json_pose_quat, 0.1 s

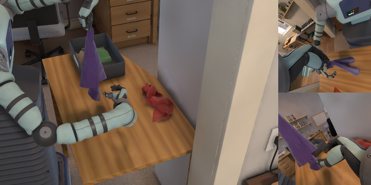R 478 -197 969, -60 76 -26, 78 62 1, 31, tips 13 17 104, 17 60 105, 4 61 105. L 426 -101 1223, 14 13 -98, 67 72 19, 0, tips 12 -40 102, 17 -44 104, 4 -45 104. Base. Camera 367 -1332 1877, 16 76 -63, 98 -20 0
{"right": {"position": [0.478, -0.197, 0.969], "rotation": [0.547, -0.342, -0.715, -0.269], "gripper": 0.031, "thumb": [0.013, 0.017, 0.104], "index": [0.017, 0.060, 0.105], "middle": [0.004, 0.061, 0.105]}, "left": {"position": [0.426, -0.101, 1.223], "rotation": [0.043, 0.368, 0.925, 0.086], "gripper": 0.000, "thumb": [0.012, -0.040, 0.102], "index": [0.017, -0.044, 0.104], "middle": [0.004, -0.045, 0.104]}, "base": [0.000, 0.000, 0.000]}

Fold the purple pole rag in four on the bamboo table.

{"right": {"position": [0.471, -0.190, 0.968], "rotation": [0.560, -0.317, -0.723, -0.249], "gripper": 0.030, "thumb": [0.012, 0.017, 0.104], "index": [0.018, 0.061, 0.105], "middle": [0.004, 0.060, 0.105]}, "left": {"position": [0.421, -0.108, 1.224], "rotation": [0.048, 0.404, 0.908, 0.098], "thumb": [0.015, -0.051, 0.096], "index": [0.017, -0.035, 0.100], "middle": [0.004, -0.042, 0.102]}}
